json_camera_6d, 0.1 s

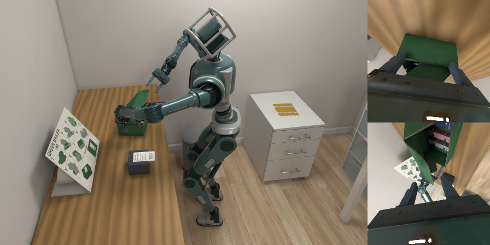R -201 -223 1877, -56 79 -24, 71 61 36, 58. L -333 18 1802, 6 37 93, -99 -7 9, 109. Base. Camera 1119, -1 -83 -56
{"right": {"position": [-0.201, -0.223, 1.877], "rotation": [-0.429, -0.035, 0.902, 0.706, 0.611, 0.359], "gripper": 0.058}, "left": {"position": [-0.333, 0.018, 1.802], "rotation": [-0.097, 0.926, -0.364, -0.994, -0.070, 0.087], "gripper": 0.109}, "base": [0.000, 0.000, 0.000]}

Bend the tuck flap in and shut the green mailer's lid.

{"right": {"position": [-0.204, -0.226, 1.861], "rotation": [-0.272, -0.033, 0.962, 0.831, 0.496, 0.252], "gripper": 0.061}, "left": {"position": [-0.332, 0.026, 1.807], "rotation": [-0.091, 0.921, -0.378, -0.994, -0.059, 0.095], "gripper": 0.110}, "base": [0.000, 0.000, 0.000]}
